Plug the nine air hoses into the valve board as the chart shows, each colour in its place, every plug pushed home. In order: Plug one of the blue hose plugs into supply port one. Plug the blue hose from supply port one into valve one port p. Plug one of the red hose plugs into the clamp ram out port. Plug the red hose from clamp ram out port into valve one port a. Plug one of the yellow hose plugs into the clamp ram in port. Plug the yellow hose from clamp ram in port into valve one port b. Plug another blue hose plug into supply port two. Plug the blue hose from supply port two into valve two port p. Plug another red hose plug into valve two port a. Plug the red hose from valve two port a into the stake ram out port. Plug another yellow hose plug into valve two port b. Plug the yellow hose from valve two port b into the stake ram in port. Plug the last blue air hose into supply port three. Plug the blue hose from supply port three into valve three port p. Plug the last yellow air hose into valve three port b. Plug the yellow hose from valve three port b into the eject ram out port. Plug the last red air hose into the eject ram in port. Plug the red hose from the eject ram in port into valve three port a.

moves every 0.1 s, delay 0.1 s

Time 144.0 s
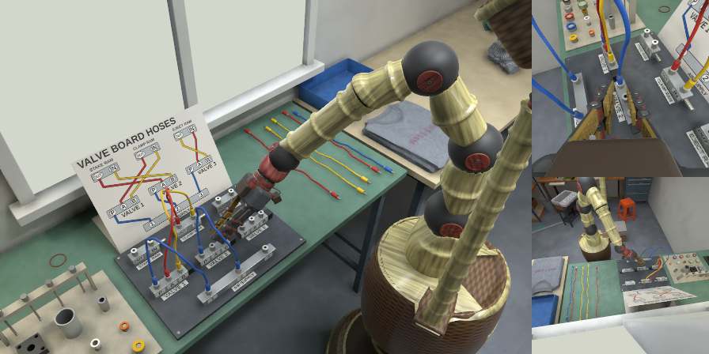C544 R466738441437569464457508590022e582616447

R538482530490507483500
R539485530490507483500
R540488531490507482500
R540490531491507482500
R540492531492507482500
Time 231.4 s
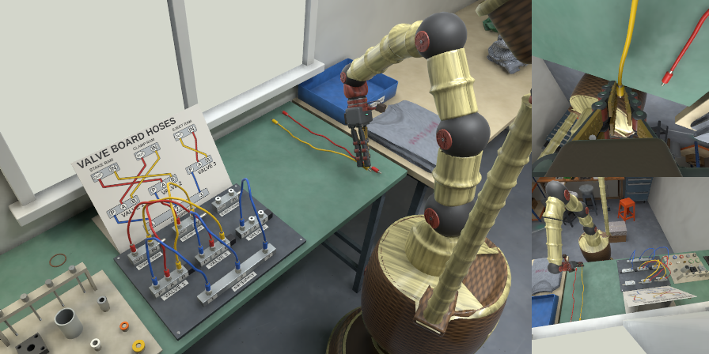C544 R577742519514583446558537572012e597620484

R473459482504495519500
R468465479504495519500
R464472476504494519500
R460477475505494519500
R458482474506495519500
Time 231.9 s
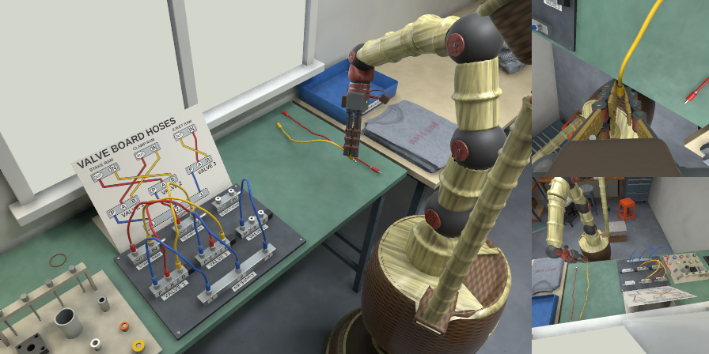C544 R561724509491588453536546581012e605610462

R458486473506495519500e510493471
R457490473507495519500e509494475
R456493473508495519500e509496477
R456496473508495519500e509499479
R456498472508494519500e510501483
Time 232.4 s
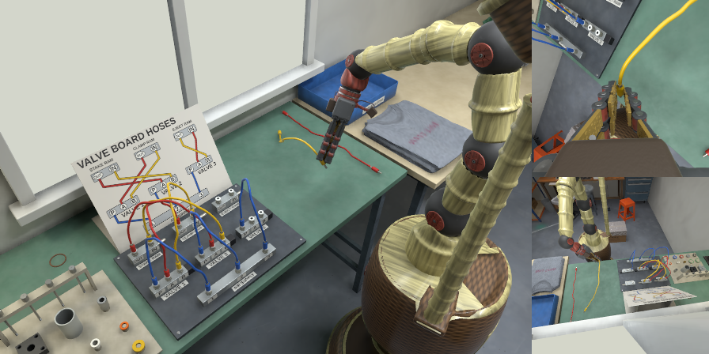C544 R538719496467587463514543589012e611607447

R456500473509494519500e507501486
R456502473509495519500e506500491
R456504474510496518500
R456507474510496518500
R457512473510495518500
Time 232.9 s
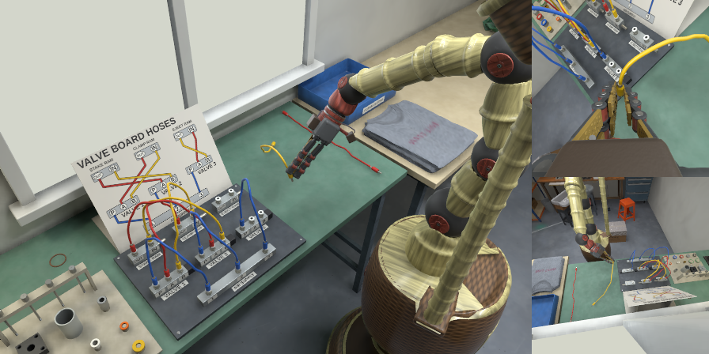C544 R517720483446579472495530595012e615607440

R460518475511496518500
R467526479511496517500
R477532485510497515500
R488534492507498511500
R497530497504500506500
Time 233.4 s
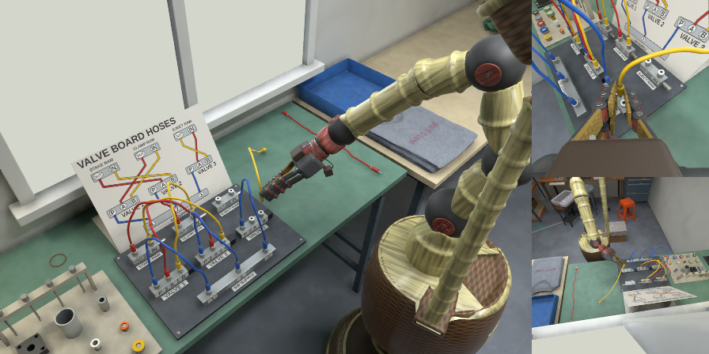C544 R497734471426564482481506598012e610613443

R500518500
hold
hold
R502499500
hold
